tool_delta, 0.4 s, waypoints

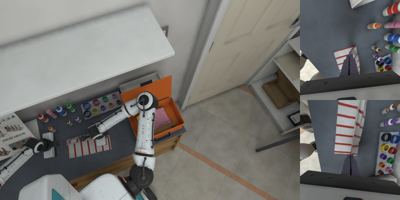R -282 1193 288, -4 99 15, -22 -16 96, 2. L -522 1194 234, 13 97 20, -19 -17 97, 2. Base. Camera 1281, 0 91 40, 100 1 0

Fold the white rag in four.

R498469522500499500501 L505470521500501500501 B500500500
